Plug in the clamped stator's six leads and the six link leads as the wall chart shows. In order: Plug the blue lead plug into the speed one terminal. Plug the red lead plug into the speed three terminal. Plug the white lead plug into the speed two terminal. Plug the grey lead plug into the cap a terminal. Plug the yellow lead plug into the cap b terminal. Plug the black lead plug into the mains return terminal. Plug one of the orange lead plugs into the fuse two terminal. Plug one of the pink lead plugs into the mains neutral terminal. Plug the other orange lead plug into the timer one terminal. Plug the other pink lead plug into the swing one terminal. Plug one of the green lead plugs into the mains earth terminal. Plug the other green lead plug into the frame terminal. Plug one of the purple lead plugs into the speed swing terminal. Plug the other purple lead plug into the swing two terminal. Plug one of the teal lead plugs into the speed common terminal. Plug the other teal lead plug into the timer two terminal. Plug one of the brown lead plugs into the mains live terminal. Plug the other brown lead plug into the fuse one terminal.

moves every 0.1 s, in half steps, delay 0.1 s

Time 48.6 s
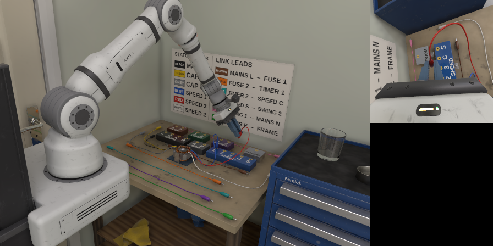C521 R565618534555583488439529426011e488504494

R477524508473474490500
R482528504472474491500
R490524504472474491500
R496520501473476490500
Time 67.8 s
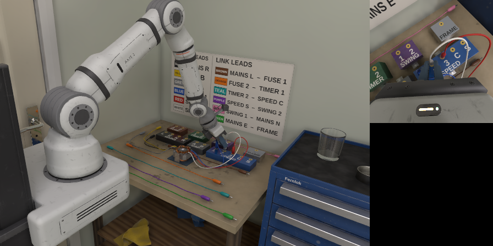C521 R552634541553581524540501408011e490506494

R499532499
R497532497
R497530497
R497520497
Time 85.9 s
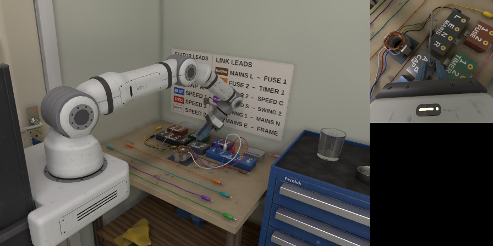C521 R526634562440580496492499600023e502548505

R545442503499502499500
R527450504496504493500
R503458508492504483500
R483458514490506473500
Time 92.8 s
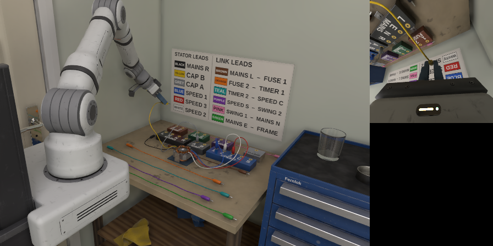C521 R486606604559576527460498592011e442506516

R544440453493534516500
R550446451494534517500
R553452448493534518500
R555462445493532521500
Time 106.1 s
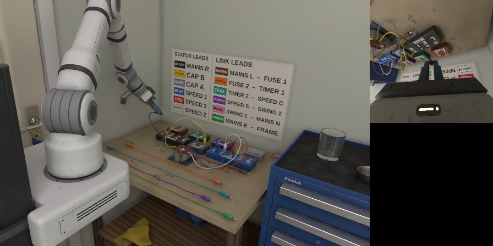C521 R480612581558579518461508592011e439497510

R535456485493534516500
R541460485493534518500
R544466485491532520500
R547472485491530523500
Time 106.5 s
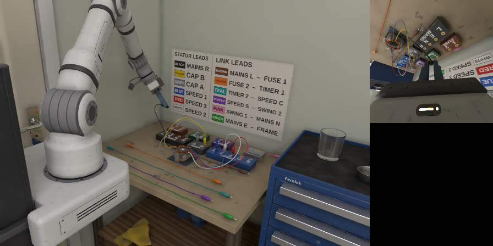C521 R487603578552586502481509598011e445494507

R548480483491526525500
R551490483491522528500
R551498483491520531500
R550508485494516534500
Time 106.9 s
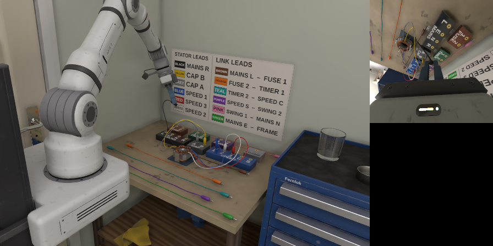C521 R498599575531594486499515599011e454496506

R548516486497514534500
R544526487498510535500
R538534490500508537500
R533542493503506537500
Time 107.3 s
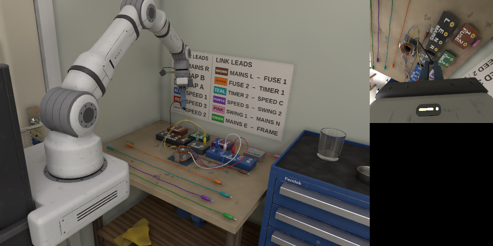C521 R508603572504598483504517598011e467503507

R528548494504502538500
R521552493506500537500
R516554496508500537500
R508554497511498537500
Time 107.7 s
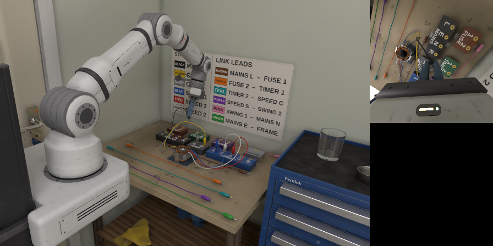C521 R514613571477596486501515599011e480516509

R503552500513496535500
R499546501514496534500
R496536501513496533500
R496522501511496525500
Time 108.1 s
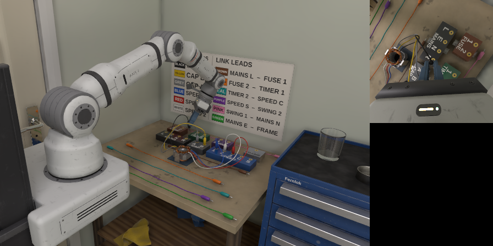C521 R514624571453588493495505600011e490529509

R497514500508498517500
R497506500506498509500
hold
R500498500500500500500
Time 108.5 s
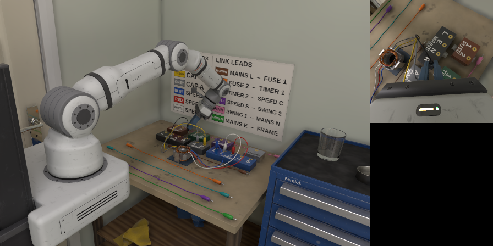C521 R514627571444583497493499600011e494537509

hold
R500500500
R499512499499500501500
R499524499497502506500
R499524499
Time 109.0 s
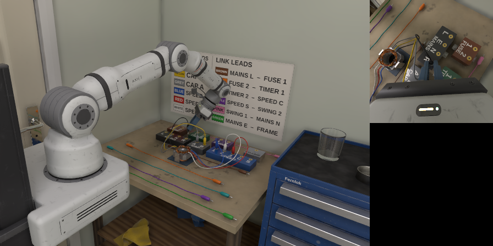C521 R514628571443582496493500600011e494538509

R497518500
R493512499
R490510499
R493508499
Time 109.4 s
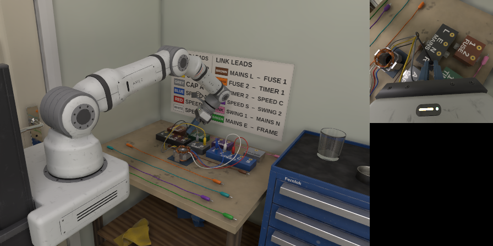C521 R513632571442581496494500600011e495541510

R493508499
R496510499
R499512501
R500518500
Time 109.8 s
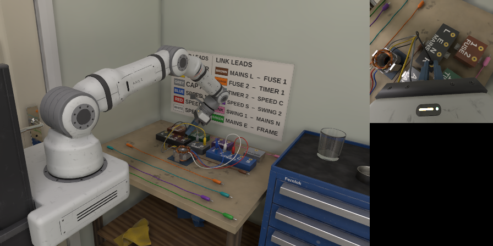C521 R512634571442581497494500600011e495541510

R499522499
R499526499
R499530499
R499526499
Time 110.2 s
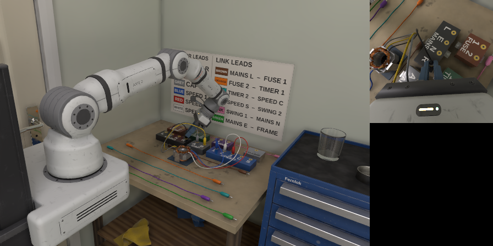C521 R512636571441581497494499600011e495544511

hold
R499514499
R499504499
R499500499
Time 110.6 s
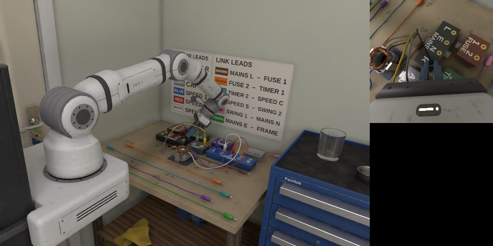C521 R512637571441580497494499600011e495545511

R499498499
R499496499
hold
hold
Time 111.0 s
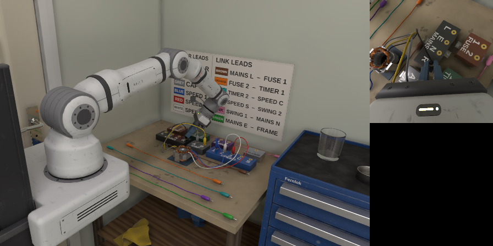C521 R512636571442581497494500600011e495543510

R500496500500500500512
hold
hold
hold
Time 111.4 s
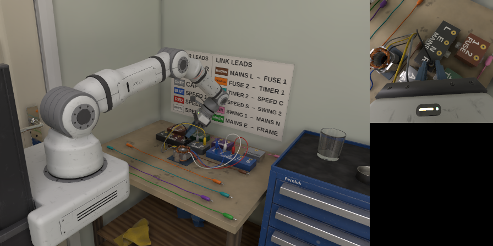C521 R512636571442581497494500600023e495543511

R506494500
R517480500
R533460502
R547442502
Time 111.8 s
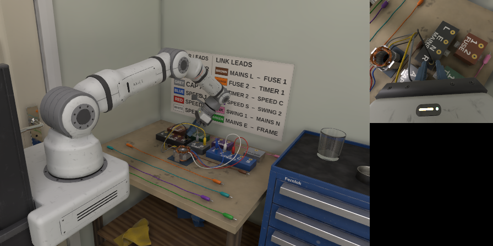C521 R514633571442581497494500600023e495543510

R547432502500500497500
R533428502497502492500
R523418500494506483500
R521404496490510473500
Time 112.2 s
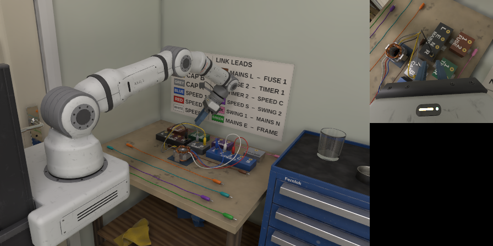C521 R523619572445584496495501600023e497541508

R523396486490512467500
R520398472490512465500
R514408449490512465500
R506424426490512465500
